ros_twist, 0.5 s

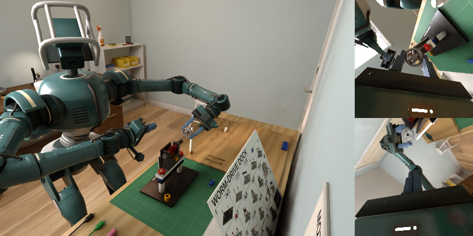R 385 70 244, 6 99 -10, -52 -6 -85, 0. L 472 203 186, -41 -75 -52, 77 2 -64, 43. Base. Camera 859 -525 637, -47 77 -42, 85 53 3

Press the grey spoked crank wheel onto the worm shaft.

right_twist: {linear: {x: 0.056, y: -0.135, z: -0.078}, angular: {x: 0.11, y: -0.01, z: 0.11}}
right_gripper: {position: 0.005}
left_twist: {linear: {x: 0.001, y: -0.012, z: -0.035}, angular: {x: 0.00, y: 0.15, z: 0.00}}
left_gripper: {position: 0.033}
cmd_vel: {linear: {x: 0.000, y: 0.000}, angular: {z: 0.000}}
